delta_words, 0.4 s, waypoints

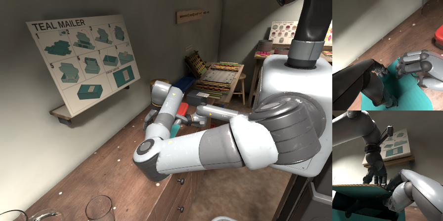R -32 538 767, -74 38 -56, -60 -74 30, 2, tips 13 35 123, 24 51 122, 6 57 123, -14 62 122. L -47 521 724, 35 92 -16, 85 -39 -36, 70, tips 16 -9 126, 28 -93 127, 6 -96 125, -17 -99 121. Base. Camera 626, -2 49 87, 100 4 0

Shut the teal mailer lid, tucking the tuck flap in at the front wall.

R left 3 up 7 tipaway 0 close 2t511531486i500498499m500494497r501492497 L right 2 down 6 near 2 tipnear 1 ccw 1 tipright 3 open 7t501507499i500497498m500499500r500500500 B500500500
